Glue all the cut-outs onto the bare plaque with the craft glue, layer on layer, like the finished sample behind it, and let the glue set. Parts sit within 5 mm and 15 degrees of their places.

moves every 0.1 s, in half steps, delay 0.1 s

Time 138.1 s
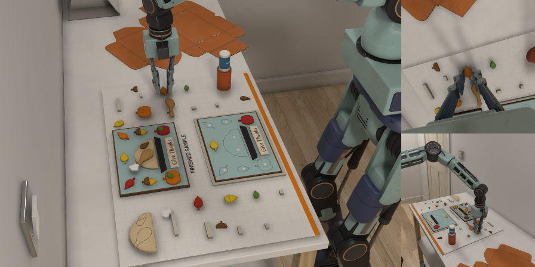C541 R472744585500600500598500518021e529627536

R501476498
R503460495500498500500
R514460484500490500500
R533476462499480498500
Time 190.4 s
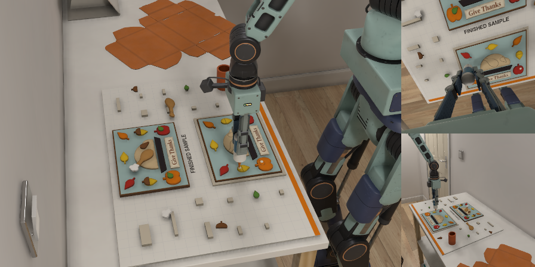C541 R523725501500600500481500598030e572581504

R497486519
R494486539
R488490565
R486498580
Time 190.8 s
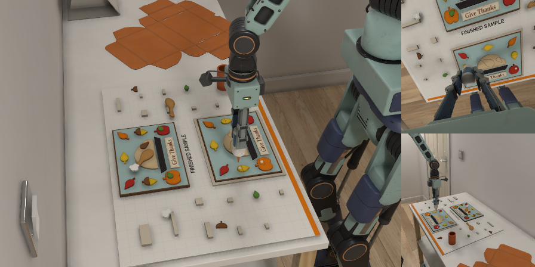C541 R522722506500600500481500598030e572579507

R488506571e477502529
R490512550
R495514526
R498510509
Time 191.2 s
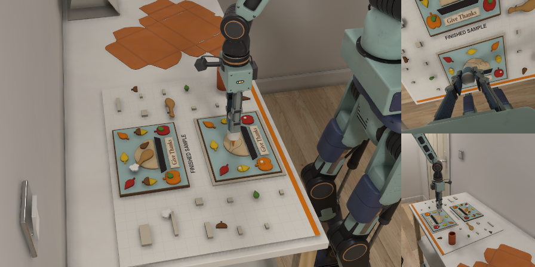C541 R520723520500600500481500598030e567579514

R500502500
R502494499
R506488509
R511486520
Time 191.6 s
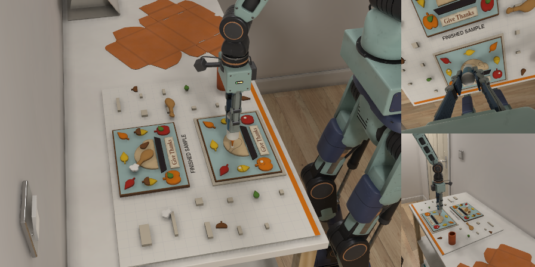C541 R520724521500600500481500598030e567579514

R512496524
R512508522
R507514513
R503510505
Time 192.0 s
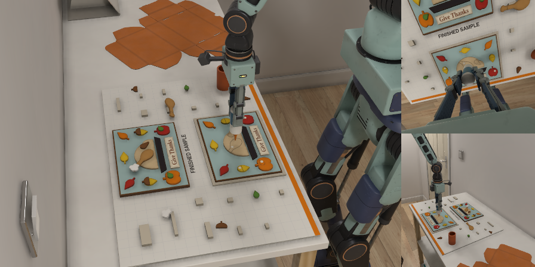C541 R522723526500600500481500598030e567578517

R501502502
R499494502
R495486514
R489486528
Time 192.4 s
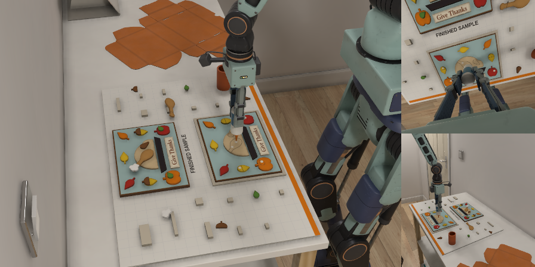C541 R523724527500600500481500598030e567578518

R487498537
R488510534
R493512520
R498508507
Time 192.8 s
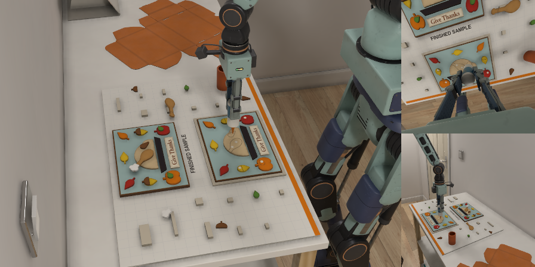C541 R520724534500600500481500598030e565578522

hold
R498494501
R495488512
R490484525
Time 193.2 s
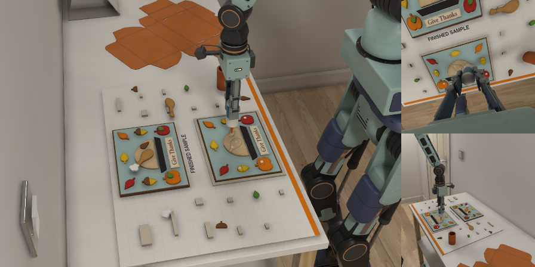C541 R520724535500600500481500598030e564579522

R481490546
R477498562
R479508555
R486512535
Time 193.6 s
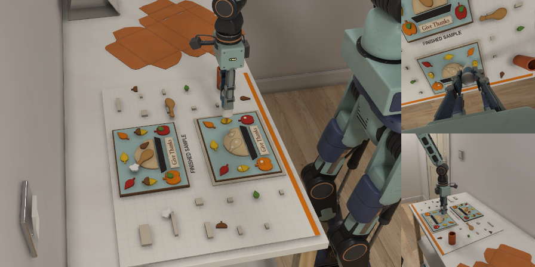C541 R516722544500600500481500598030e562579527

R494512516
R497510505
hold
hold
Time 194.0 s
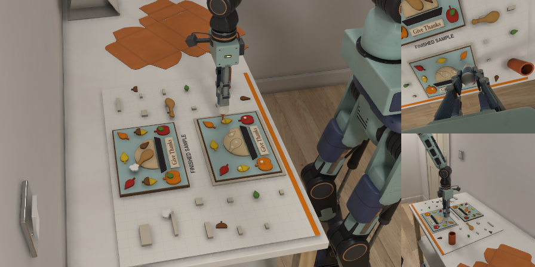C541 R514725549500600500481500598030e559581530

hold
R502490499
R502478499
R500460500
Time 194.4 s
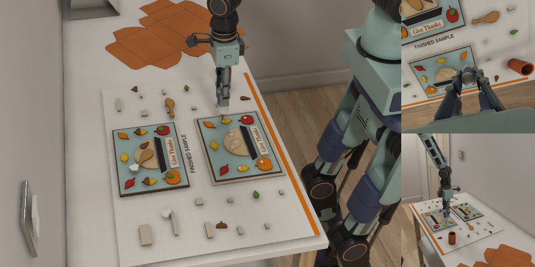C541 R514724549500600500481500598030e559580530

R499444504
R501436520e540472502
R503440543e534476512
R504462571
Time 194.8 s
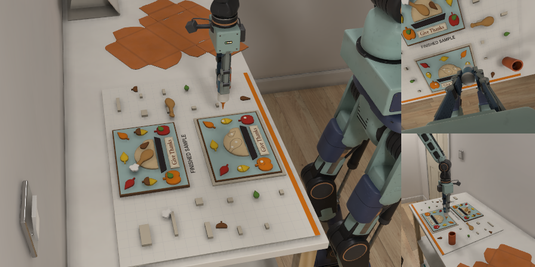C541 R515713551500600500481500598030e567575530

R505482596
R506494608
R506500610
R505502606
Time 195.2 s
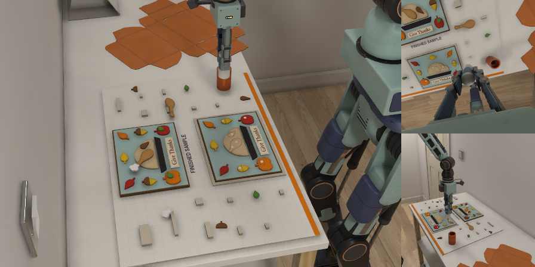C541 R516708570500600500481500598030e567573538

R505500598
R505500575
R502504547
R502514522
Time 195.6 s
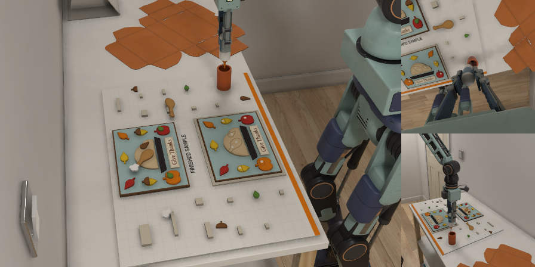C541 R517708591500600500481500598030e564576549

R500526506
R500534500
R500536500
R500526500e484514502
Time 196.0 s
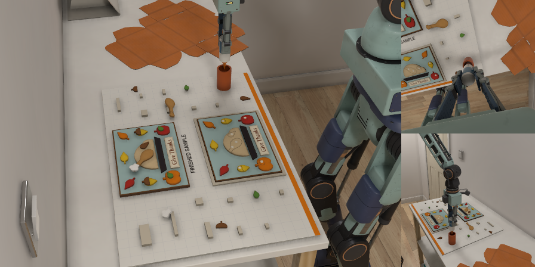C541 R517713593501600500481500598030e560578551

R500514500e489508499
R499506498e496502499
hold
hold
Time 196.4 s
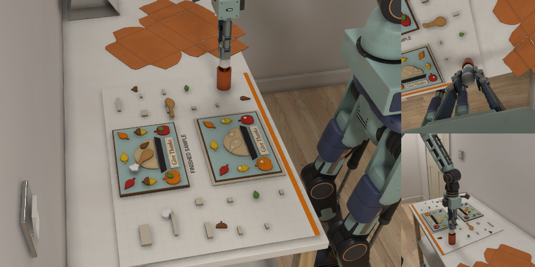C541 R517717593500600500481500598030e558580551

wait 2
R500502500
R500506500
R501508502
R501510502
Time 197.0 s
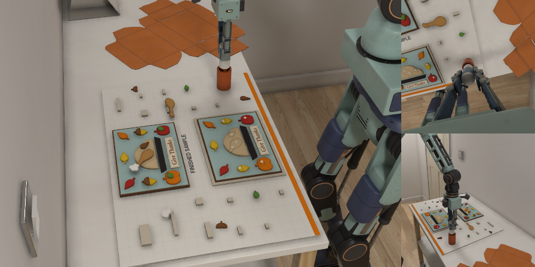C541 R517718593500600500481500598030e557581552

R500510500
R500510500
R500510500499502502500
R500510500
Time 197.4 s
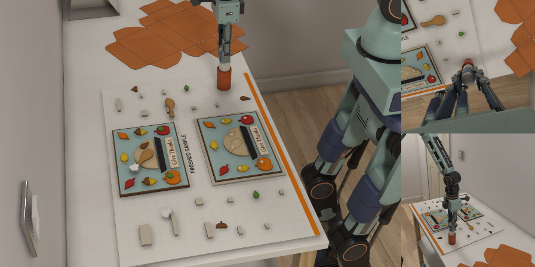C541 R517720593500600500481500598030e556582552

R500510500500500500500
R500510500
R500510500
R500510500
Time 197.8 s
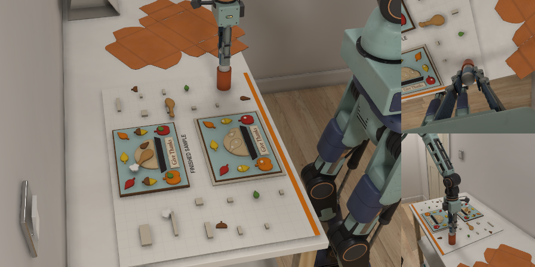C541 R517723593500600500482500598030e555583554

R500510500
R500510500
R500508500500500500515
hold
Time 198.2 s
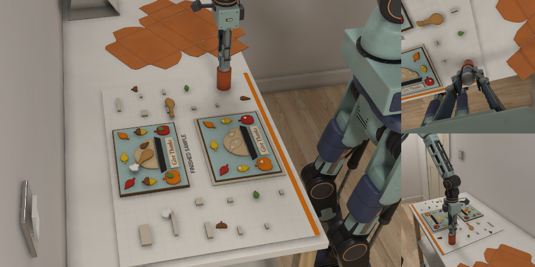C541 R517725593500600500482500598031e554584554

hold
hold
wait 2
R500494500
R500484500
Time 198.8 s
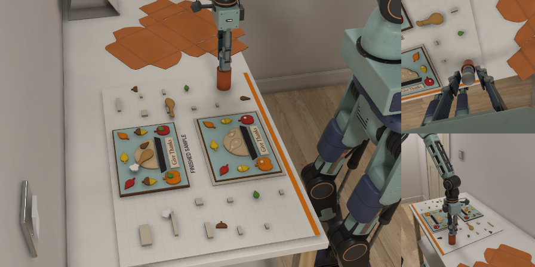C541 R517725593500600500482500598045e554584554

R500464500
R500448500
R498444499
R489452499500502500500
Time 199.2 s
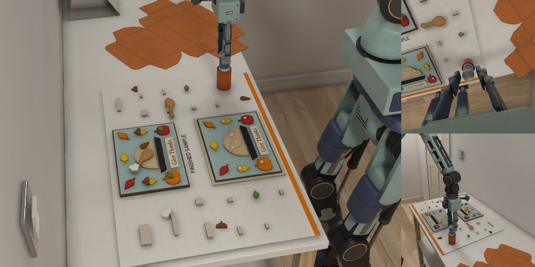C541 R517718593500600500482500598045e558581552

R469478500500508500500
R446506498499514498492
R418528497499518498500e441552489
R400538495500522500500e430568487
